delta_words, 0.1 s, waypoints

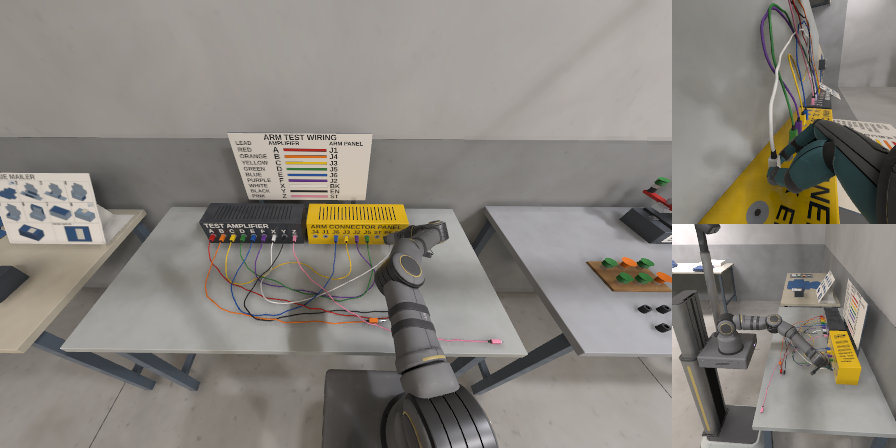R 210 703 627, -8 76 65, -99 0 -12, 1, tips 14 28 104, 13 47 106, 5 38 53. Base. Camera 760, 0 70 71, 100 0 0

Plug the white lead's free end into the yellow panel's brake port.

R left 1 away 3 cw 1 close 1t501525489i505473486m500500500 B500500500
